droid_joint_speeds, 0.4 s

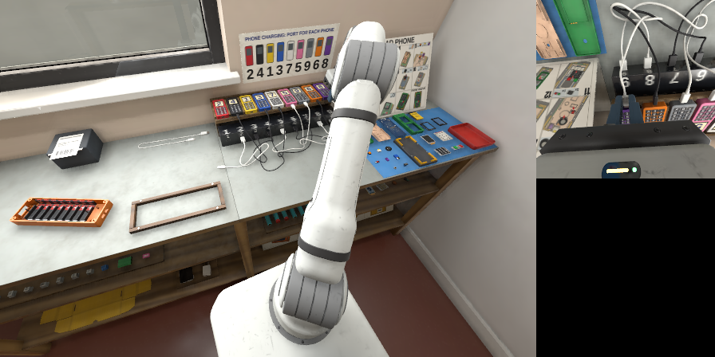R joints 39 41 65 9 62 -37, 624 -424 115, 26 -3 -97, 10 99 -1, 11. Torso joints 325. Base. Camera -6 120 572, 59 -25 -77, -39 -92 0

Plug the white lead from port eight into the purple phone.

[0.02, -0.06, 0.10, 0.01, -0.04, -0.03, 1.00, 0.000, 0.000, 0.000, 0.000]
